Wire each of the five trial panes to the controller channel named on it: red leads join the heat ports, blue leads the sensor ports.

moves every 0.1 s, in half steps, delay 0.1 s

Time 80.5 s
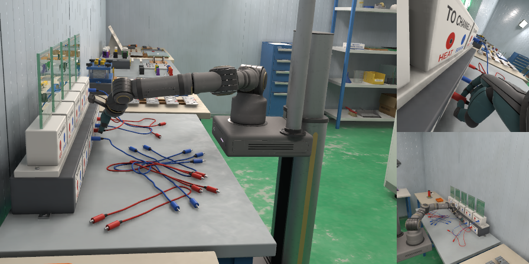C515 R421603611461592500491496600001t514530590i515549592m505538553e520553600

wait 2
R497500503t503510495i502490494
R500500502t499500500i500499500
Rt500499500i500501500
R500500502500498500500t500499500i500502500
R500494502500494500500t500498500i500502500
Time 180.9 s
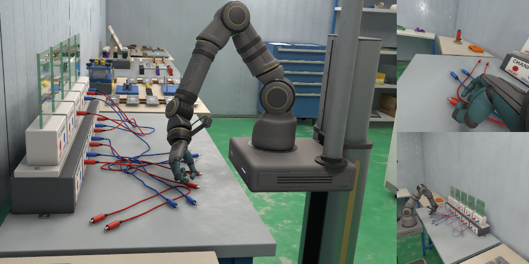C515 R498609519546584471447500415007t515525590i515553591m505536563e521506586

R500512500
R500514502
R500514502
R500514502
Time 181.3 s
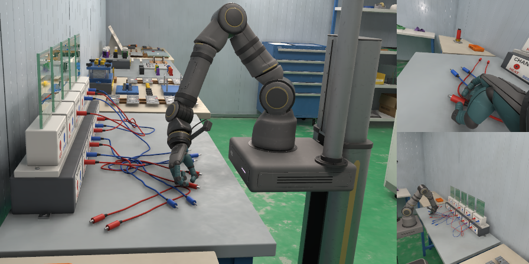C515 R498610519546584471447500415007t515525590i515554591m505536563e520508586

hold
hold
hold
hold
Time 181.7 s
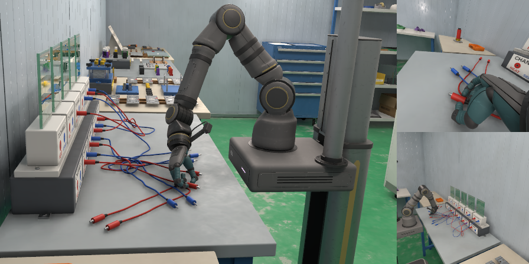C515 R498612519546584471447500415007t515525590i515554591m505536563e519509587

Rt500505500i500496501
hold
Ri500501501
hold
Rt500499499i500498499m500500499
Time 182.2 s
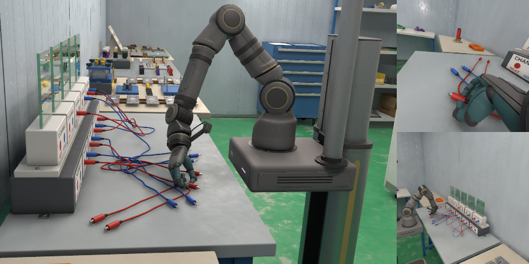C515 R498612519546584471447500415003t515529591i515553591m505536563e519509587

Rt500503497i500493498m500500498
Rt501507496i501490496m500500497
Ri502491496m500500497
Rt501508497i502491497m500500497
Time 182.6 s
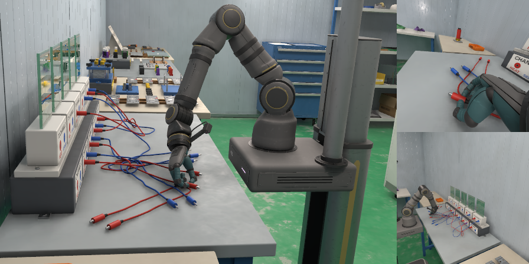C515 R498612519546584471447500415001t515529589i515550590m505536561e519509587

Rm500500497
Rt501508496
Rt501509496i501491496m500500497
hold
